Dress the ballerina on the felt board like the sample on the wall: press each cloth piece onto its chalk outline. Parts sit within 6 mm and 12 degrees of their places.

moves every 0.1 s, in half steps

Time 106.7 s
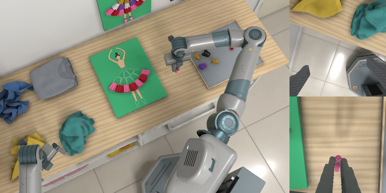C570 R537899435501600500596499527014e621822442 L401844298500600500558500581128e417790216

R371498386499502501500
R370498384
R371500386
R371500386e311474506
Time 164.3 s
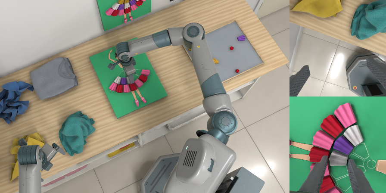C570 R477907427506599490456512589045e557823445 L401844298500600500558500581128e417790215

R493498504521500510500
R490502507517500508500
hold
R497500503504500504500
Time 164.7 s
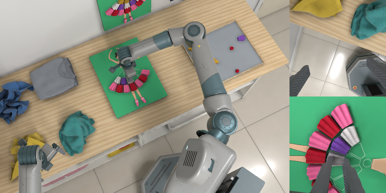C570 R476907428501600499456501590023e557821445 L401844298500600500558500581128e417790215

hold
R503496500501500501483
hold
hold
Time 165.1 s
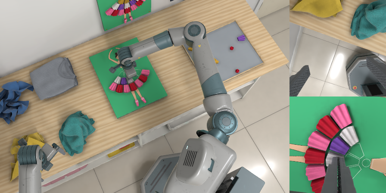C570 R476907429500600500456500590003e557821445 L401844298500600500558500581128e417790215

hold
R501504499
R501512499
R501514499
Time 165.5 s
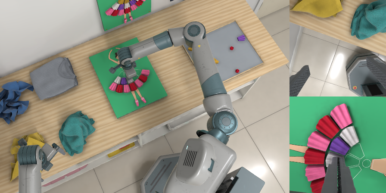C570 R476908429500600500456500590003e557821445 L401844298500600500558500581128e417790215

R501510499
hold
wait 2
R501488499
R503468500
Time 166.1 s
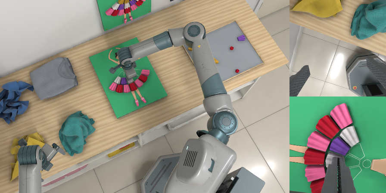C570 R476908429500600500456500590003e557821445 L401844298500600500558500581128e417790215

R516446504500504500500
R534436511501508501540
R568446525501516501540
R598462541501522501532
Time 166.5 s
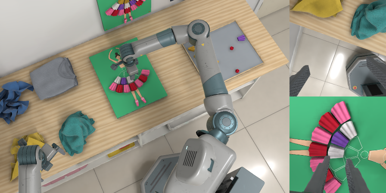C570 R480900430500600501460499591043e563818446 L401844298500600500558500581128e417790215

R626480552501530501500e624494514
R642490559503536500500e640502510
R650496562503540500500e647506502 Le496506504
R653500562503542500500
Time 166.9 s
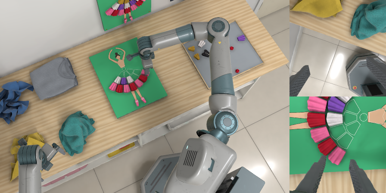C570 R502897440499600502477498597052e586817448 L401844298500600500558500581128e417789215

R651500560503546500500
R651500560504548499500
R653502562503550497500
R653502562503552497500
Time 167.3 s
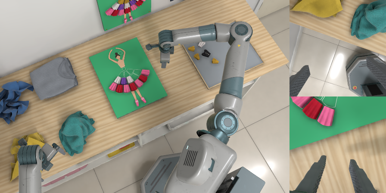C570 R527898450500600504504496600052e612821445 L401844298500600500558500581128e417790215

R653502562504552499500
R651500560504554499500
R651500560506554497500
R651500560504554496500
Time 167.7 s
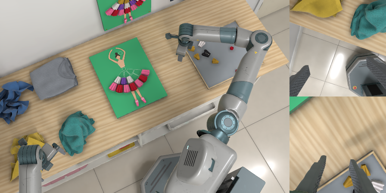C570 R552898460502600506534494594052e633826436 L401844298500600500558500581128e417790215

R651500560504554496500
R653500562504554496500e582526443
R653502562504554496500e572530445
R651500560504552496500
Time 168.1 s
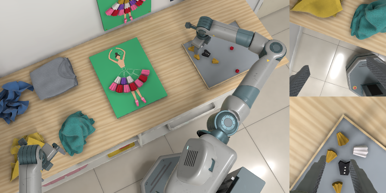C570 R577899471505600506561492579052e648831426 L401844298500600500558500581128e417790216

R650500562504552496500
R651502560504550496500
R651500560504548496500e538514465
R651500560504546496500e531516469
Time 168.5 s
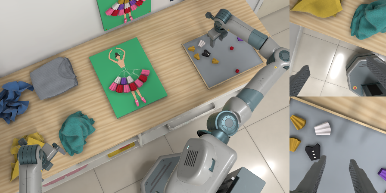C570 R602899481509599506581490558052e657834418 L401844298500600500558500581128e417790216

R650502562504544496500e521512479
R650504562503542494500e514508483
R640514558501536496500e506502494
R625524551501530496500e500500500
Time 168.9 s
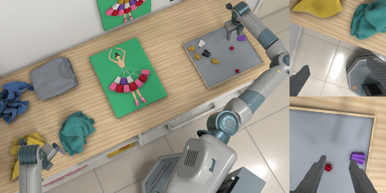C570 R626900491512599504592488537052e661836415 L401843298500600500558500581128e417790216

R592534538503522497500e499498501
R559536525503516497500e494502506
R530528513
hold
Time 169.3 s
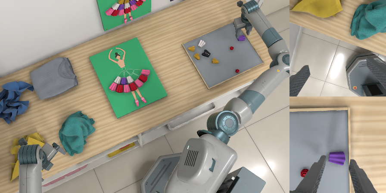C570 R639907496513599502596487526052e660837415 L401844298500600500558500581128e417790216

hold
hold
hold
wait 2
R499496496
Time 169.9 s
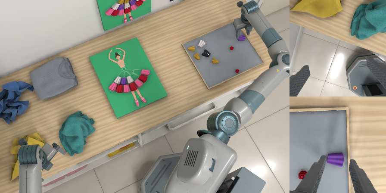C570 R639907497513599503596486526052e660837415 L401844298500600500558500581128e417790216

R497496494
hold
hold
hold
R500512497
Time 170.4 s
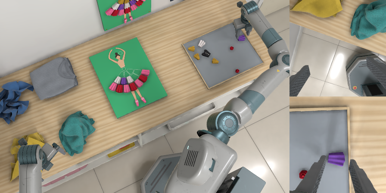C570 R639907496514599503596486526052e660837415 L401844298500600500558500581128e417790216

R503526497
R503532497
R501526499
R500514497
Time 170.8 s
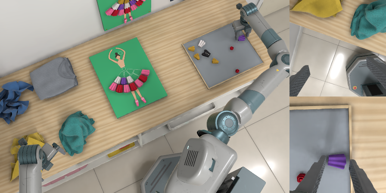C570 R639912496514599503596486526052e660837415 L401844298500600500558500581128e417790216

R500508497
hold
R500500497500498500481
hold
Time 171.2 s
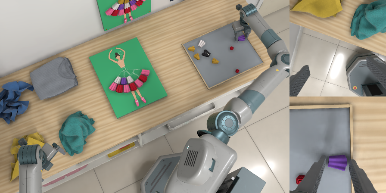C570 R639913496514599503596486526051e660837415 L401844298500600500558500581128e417790216

hold
hold
hold
R501496499500500500493
R501496499500500500504
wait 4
R500478497
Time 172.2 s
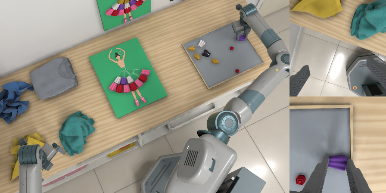C570 R639913496514599503595486527040e660836415 L401844298500600500558500581128e417790216

R499458496
R490436493503504500500
R475428486501506499500e500498500
R441434472500510500500e494500506
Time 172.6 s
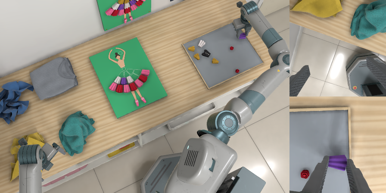C570 R638905496514599504596486525040e661836415 L401844298500600500558500581128e417790216

R408446459500514500500e489500511
R375466447500518500500e480496520
R357480440500520500500
R349490434499524501500
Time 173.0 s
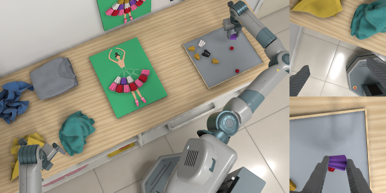C570 R620898489515599503598485516040e659836417 L401844298500600500558500581128e416790216

R346496431499526501500
R344498430497528503500
R343498431499528501500
R343498431499530501500
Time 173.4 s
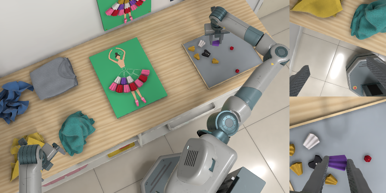C570 R594898478515599501599485501040e651832424 L401844298500600500558500581128e416790216

R343498431499532501500
R344498430499532501500
R344498430499532501500
R344498430499532501500
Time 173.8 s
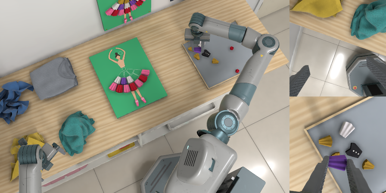C570 R568898467515599498598485484040e636827434 L401844298500600500558500581128e417790216

R344498433499532501500e380470555
R344498433499532501500e373468551
R344498433500532503500e364468546
R344498433499532501500e363472539
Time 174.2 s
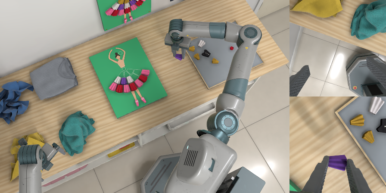C570 R542898457514599495593485466040e616822443 L401844298500600500558500581128e417790215

R346496434500530503500e356474531
R346498434499530501500
R347498433500528500500
R346500431500526500500
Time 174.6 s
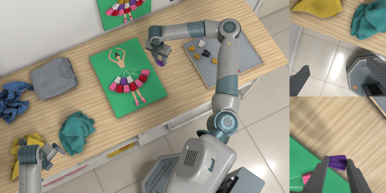C570 R517898446513599492586485451040e592818448 L401844298500600500558500581128e417790215

R347500433501524501500
R356506435500522503500e351494490
R370514444500518503500
R402524456500514503500
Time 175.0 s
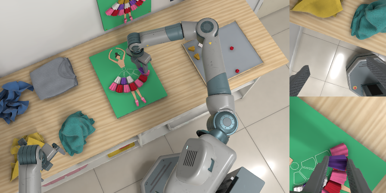C570 R492899436512599491579485440040e568817447 L401844298500600500558500581128e417790215

R432530469500510503500
R465524485
hold
R497502497
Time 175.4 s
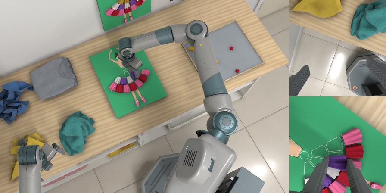C570 R483903432511599490576486437040e559819446 L401844298500600500558500581128e417790215

hold
hold
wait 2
R503498500
R504498501
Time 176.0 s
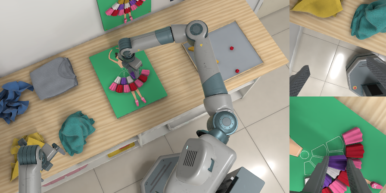C570 R483903432510599491576486437040e559819446 L401844298500600500558500581128e417790215

hold
hold
hold
hold
R503510500
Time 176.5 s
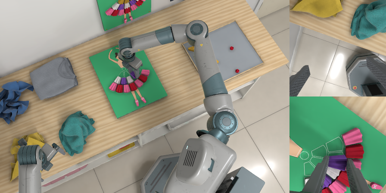C570 R483903432510599491576486437040e560819446 L401844298500600500558500581128e417790215

R503520500
R503528500
R501530499500498500500
R501524499
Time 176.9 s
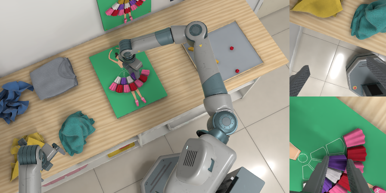C570 R484908432511599490577486437040e559821446 L401844298500600500558500581128e417790215

R501516499
hold
hold
hold
hold
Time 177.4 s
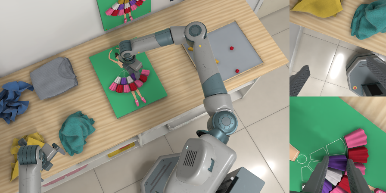C570 R484910432511599491577486438040e559822446 L401844298500600500558500581128e417790215

R501498499500500500510
R501498499500500500506
hold
hold
R501492499
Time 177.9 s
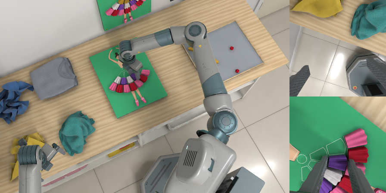C570 R484910432511599491577486438046e559822446 L401844298500600500558500581128e417790215

R501482499
R501478499503500503500
R503482500509500508500
R499490501513500516478
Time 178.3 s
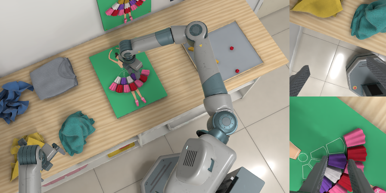C570 R484907432509599492577488437046e560821446 L401844298500600500558500581128e417790215

R493498504516502518500
R489502503513500516500
R492502503507500510500
hold
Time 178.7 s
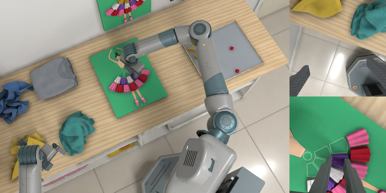C570 R482907433501600499577499437024e564820447 L401844298500600500558500581128e417790215

R500498500
R501498499500500500483
hold
hold
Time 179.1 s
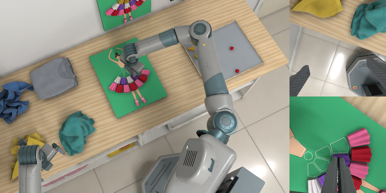C570 R482907433500600500577500437003e564820447 L401844298500600500558500581128e417790215

hold
R501502499
R501510499
R501514499
hold
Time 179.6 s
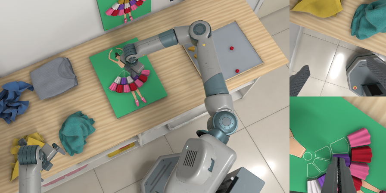C570 R482908433500600500577500437004e564821447 L401844298500600500558500581128e417790215

hold
hold
hold
R503486500
R504468501
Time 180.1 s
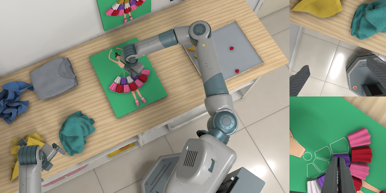C570 R482908433501600500577499437003e563821447 L401844298500600500558500581128e417790215

R516446507500494500500e518474501
R533436515500486500540e534468503
R564446532499474499540
R595462549499462499540
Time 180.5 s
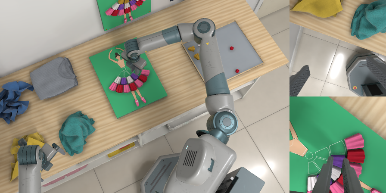C570 R486900435500600500581499442036e569816447 L401844298500600500558500581128e417790215

R623480566497450497516
R637492575499440496500
R646498577497432494500
R647502579499426493500e622514491
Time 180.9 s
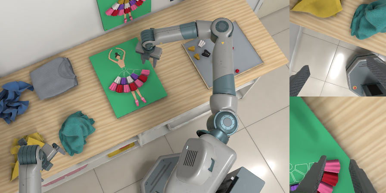C570 R507898447503600499595497470052e590818448 L401844298500600500558500581128e417790215

R647502579500422492500e616512486
R647502579501420493500e613512480
R649502577501420493500
R647502579501418493500
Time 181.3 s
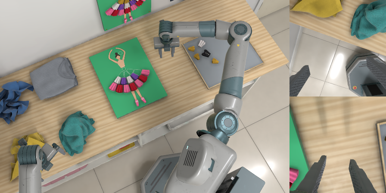C570 R531898460506600501599494514052e610820445 L401844298500600500558500581128e417790215

R647504579503420492500
R647502579504422493500
R646504577504424493500
R644508576506430494500
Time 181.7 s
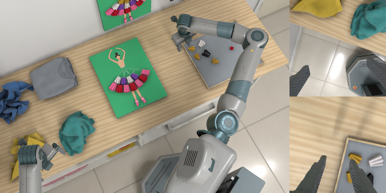C570 R555899474508599505583490555052e629825438 L401844298500600500558500581128e417790215

R636516573504438496500
R622526565504448496500
R591536548504460496500
R559540528503472497500
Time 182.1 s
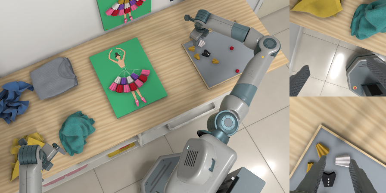C570 R576903485508599510561487578052e641829431 L402843298500600500558500581128e417790216

R531530514
R513516504501492499500
hold
hold
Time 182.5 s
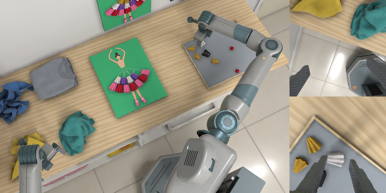C570 R580907487508599511555486582052e643830430 L401844298500600500558500581128e417790216

R500496497
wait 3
R499496496
hold
hold
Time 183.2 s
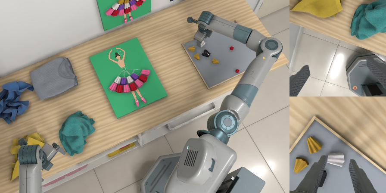C570 R579907487508599511555486582052e643830430 L401844298500600500558500581128e417790216

hold
hold
R501512496
R501526496500498500500
R501532496
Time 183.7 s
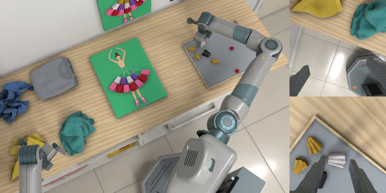C570 R579910486508599511554486583052e643830430 L401844298500600500558500581128e417790216

R500526497
R501516499
hold
hold
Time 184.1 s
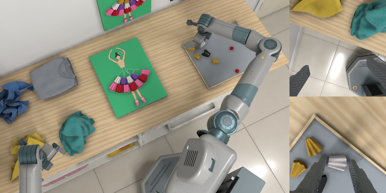C570 R580913486508599511554486583052e643830430 L401844298500600500558500581128e417790216

R500498497500500500482
R500498497
hold
hold
R500498497500500500493
R500498497500500500504
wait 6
R501500499
hold
hold
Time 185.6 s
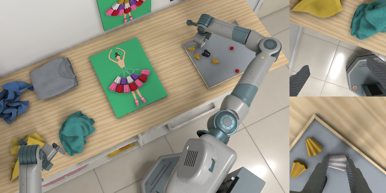C570 R579913486508599511554486583039e642830431 L401844298500600500558500581128e417790216

R501482499
R500462497
R494440494501504501500
R482430487501510501500
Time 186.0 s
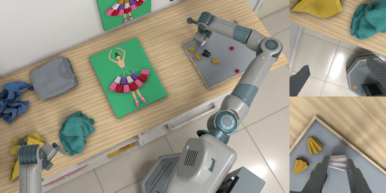C570 R579907486508599511555486582039e643830430 L401844298500600500558500581128e417790216

R452434472500520500500
R419444456500528500500
R390462444499538499500
R373476432499544499500e405468553 Le499500501
